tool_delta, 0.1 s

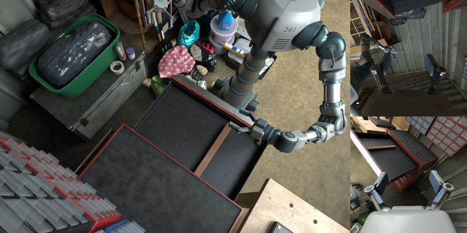R -61 870 755, 7 25 -96, -89 -43 -18, 96. L 269 938 334, -79 24 56, -61 -25 -76, 82. Base. Camera 2055, 1 94 34, 100 -1 0

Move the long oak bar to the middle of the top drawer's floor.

R500500500500500500500 L512501503507508510484 B500500500
